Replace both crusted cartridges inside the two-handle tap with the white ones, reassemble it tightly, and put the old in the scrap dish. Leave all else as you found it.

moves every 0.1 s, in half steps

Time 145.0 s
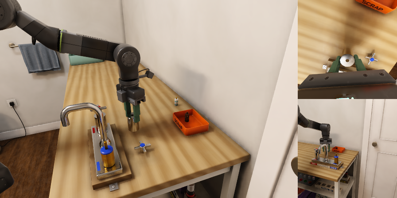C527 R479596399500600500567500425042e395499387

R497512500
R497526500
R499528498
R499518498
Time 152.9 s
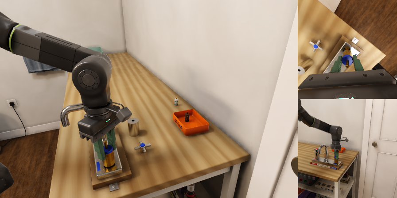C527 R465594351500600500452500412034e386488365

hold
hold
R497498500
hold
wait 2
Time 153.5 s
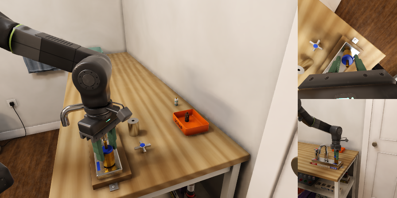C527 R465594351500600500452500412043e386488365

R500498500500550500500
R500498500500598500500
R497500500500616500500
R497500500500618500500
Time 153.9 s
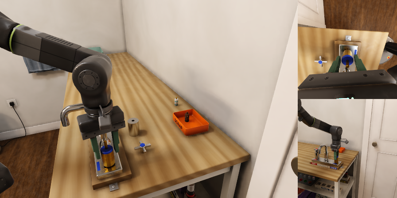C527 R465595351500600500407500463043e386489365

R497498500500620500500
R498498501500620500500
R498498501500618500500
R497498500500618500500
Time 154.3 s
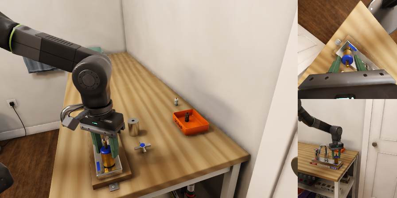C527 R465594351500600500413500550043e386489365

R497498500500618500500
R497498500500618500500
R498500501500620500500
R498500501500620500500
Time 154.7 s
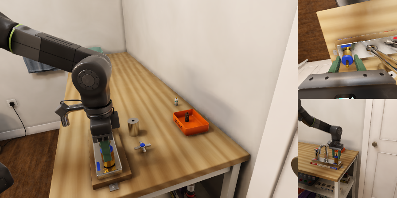C527 R465595351500600500485500599043e386488365

R498498501500618500500
R499498498500618500500
R499498498500618500500
R497500500500618500500
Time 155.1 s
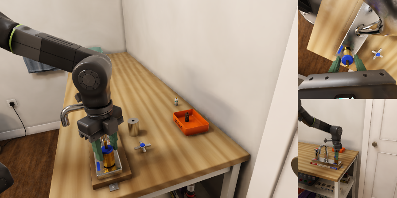C527 R465594351500600500568500574043e386489365

R498498501502618499500
R498498501502620499500
R497498500500620500500
R497500500500612500500
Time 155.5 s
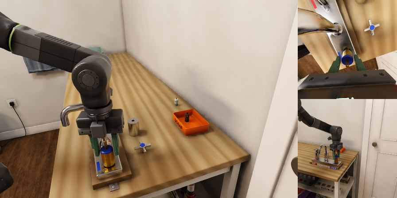C527 R465594351500600500600500493043e386488365

R498500501500584500500
R498498501500552500460
R497498500500524500460
R497498500500506500460
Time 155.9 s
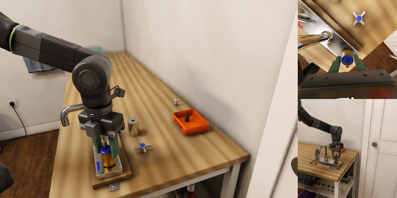C527 R465595351500600500592500460043e386488365

hold
R498498501500500500460
R498498501500500500490
R498498501500500500490
R498498501500500500490
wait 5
R498498501500454500500
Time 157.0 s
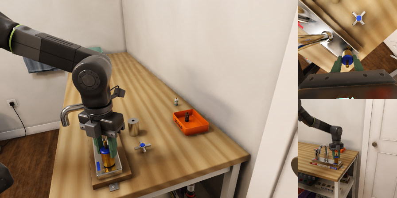C527 R465595351500600500592500460034e386489365

R498498501500406500500
R498498501500390500500
R498498501500390500500
R498498501500388500500
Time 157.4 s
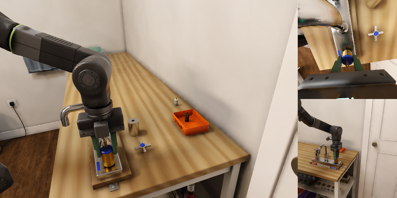C527 R465594351500600500594500534034e386489365

R498498501500388500500
R498498501500388500500
R498498501500388500500
R498498501500390500500
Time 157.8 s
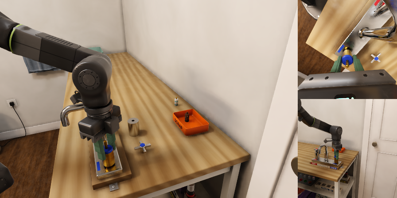C527 R465594351500600500536500593034e386489365

R497498500500390500500
R497498500500388500500
R497498500500388500500
R498498501500388500500
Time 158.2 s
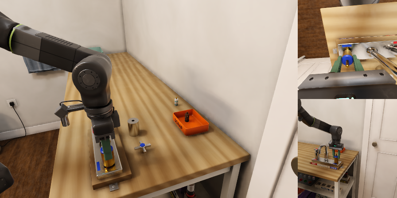C527 R465594351500600500455500589034e386488365

R498498501500388500500
R497498500500390500500
R497498500500390500500
R497498500500388500500
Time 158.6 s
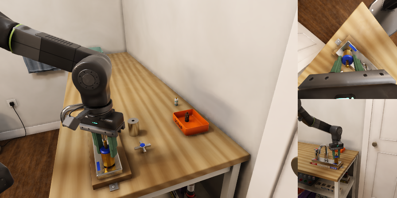C527 R465594351500600500404500527034e386488365

R497498500500388500500
R497498500500388500500
R497498500500388500500
R498498501500390500500
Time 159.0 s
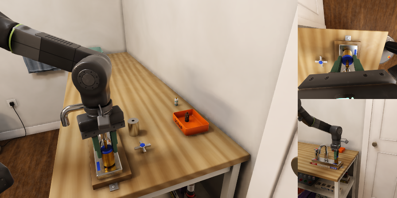C527 R465594351500600500416500446034e386488365

R498498501500398500510
R498498501500434500509
hold
hold
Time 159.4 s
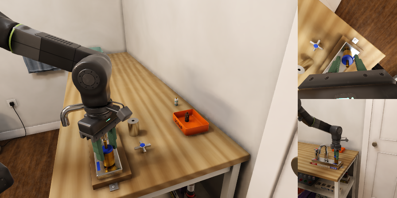C527 R465594351500600500452500412044e386488365

hold
hold
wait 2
R499498498500550500500
R499498498500598500500
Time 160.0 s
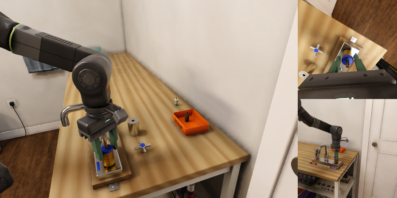C527 R465594351500600500431500427043e386488365

R497500500500616500500
R497500500500618500500
R498498501500620500500
R498498501500620500500
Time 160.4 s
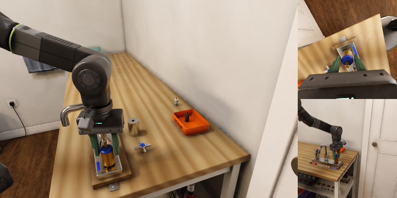C527 R465594351500600500400500508043e386488365

R498498501500618500500
R497498500500618500500
R497498500500618500500
R497500500500618500500
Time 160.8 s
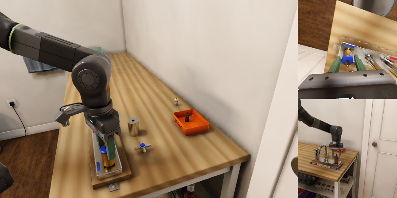C527 R465594351500600500443500582043e386488365

R498500501500620500500
R498498501500620500500
R497498500500618500500
R497498500500618500500
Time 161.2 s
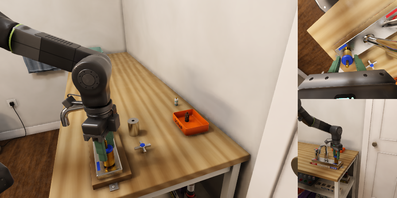C527 R465594351500600500529500596043e386488365

R497498500500618500500
R500498500500618500500
R500498500502620499500
R497500500502620499500
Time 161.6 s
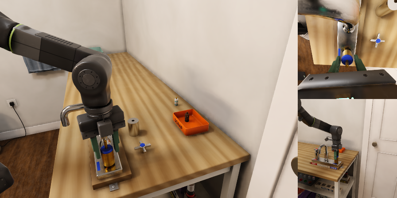C527 R465594351500600500593500537043e386488365

R497500500500618500500
R498498501500612500500
R498498501500584500500
R497498500500552500460
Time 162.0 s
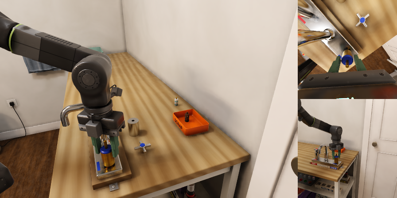C527 R465594351500600500594500467043e386488365

R497498500500524500460
R498498501500506500460
hold
R498500501500500500490
R498500501500500500490
R498500501500500500490
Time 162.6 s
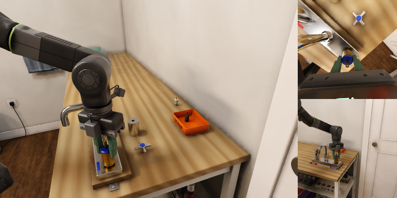C527 R465594351500600500592500460034e386488365

hold
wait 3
R498500501500454500500
R498500501500406500500
R498500501500390500500
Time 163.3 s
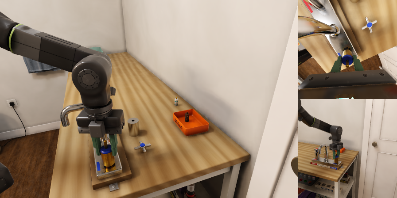C527 R465594351500600500600500504034e386488365

R498500501500390500500
R498498501500388500500
R498498501500388500500
R498498501500388500500
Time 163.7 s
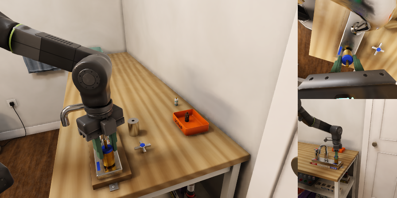C527 R465594351500600500564500577034e386488365

R497498500500388500500
R497498500500390500500
R497498500500390500500
R497500500500388500500
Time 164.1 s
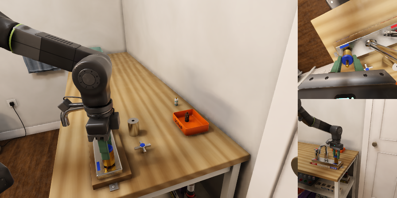C527 R465594351500600500485500599034e386488365

R497500500500388500500
R497500500500388500500
R497500500500388500500
R497498500500390500500
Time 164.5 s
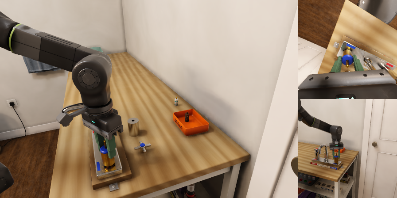C527 R465594351500600500416500555034e386488365

R497498500500390500500
R497498500500388500500
R497498500500388500500
R497498500500388500500
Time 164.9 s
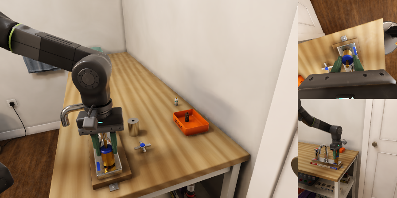C527 R465594351500600500403500475034e386488365

R499498498500388500500
R499500498500390500500
R499500498500396500510
R499500498500434500509
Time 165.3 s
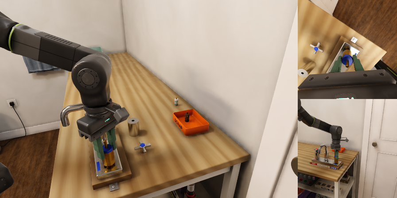C527 R465594351500600500449500414034e386488365

hold
hold
R498498501
hold
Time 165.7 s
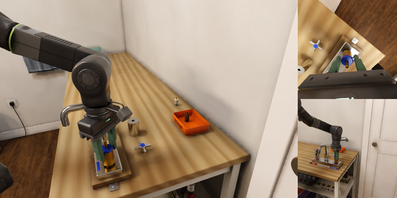C527 R465594351500600500452500412043e386488365

hold
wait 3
R497498500500548500500
R497498500500598500500
R498498501500618500500
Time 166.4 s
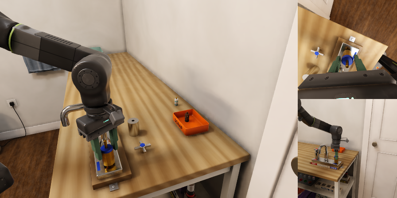C527 R465594351500600500424500435043e386488365

R498498501500620500500
R498500501500618500500
R497500500500618500500
R497498500500618500500
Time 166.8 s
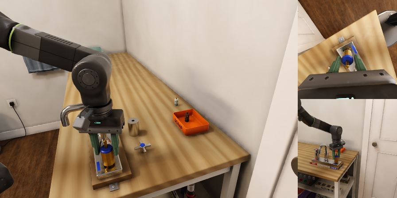C527 R465594351500600500402500519043e386488365

R497498500500618500500
R498498501500620500500
R498498501500620500500
R498498501500618500500
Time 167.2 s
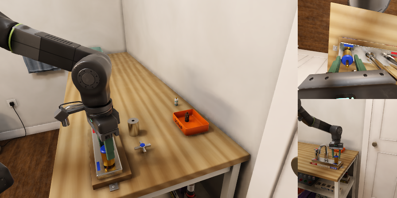C527 R465594351500600500453500588043e386488365

R497500500500618500500
R499500498500618500500
R499498498500618500500
R498498501500620500500
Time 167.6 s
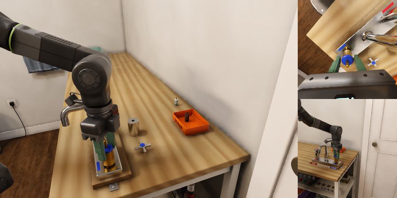C527 R465594351500600500539500592043e386488365

R498498501502620499500
R498498501502618499500
R497498500500618500500
R497500500500618500500
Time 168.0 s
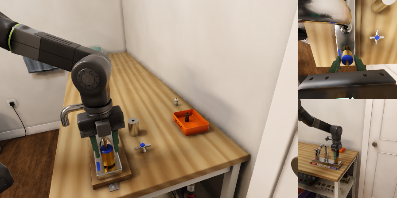C527 R465594351500600500596500526043e386488365

R497500500500614500500
R497498500500586500500
R498498501500552500460
R498498501500524500460
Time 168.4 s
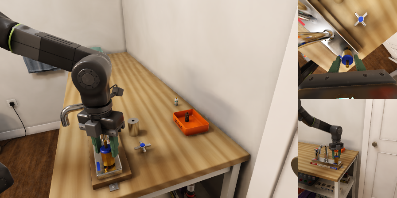C527 R465594351500600500593500463043e386488365

R498498501500506500460
R497498500500500500465
hold
hold
R497498500500450500500
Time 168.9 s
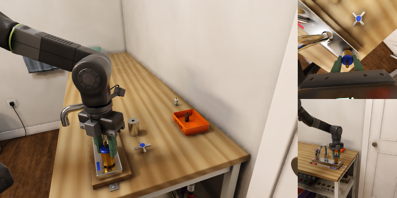C527 R465594351500600500592500460034e386488365

R497498500500400500500
R497498500500382500500
R497496500500382500500
R498496501500382500500
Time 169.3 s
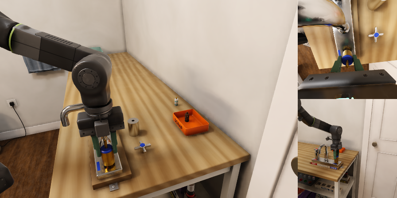C527 R465594351500600500592500539034e386488365

R498496501500380500500
R498496501500380500500
R497496500500382500500
R497494500500382500500
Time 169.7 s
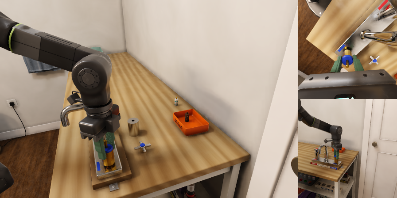C527 R465594351500600500527500596034e386488365

R497494500500380500500
R498494501500380500500
R498494501500382500500
R498494501500382500500
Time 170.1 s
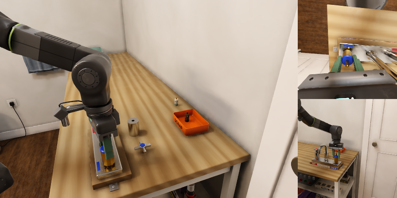C527 R465594351500600500442500581034e386488365

R498492501500380500500
R498492501500380500500
R498492501500382500500
R498492501500382500500
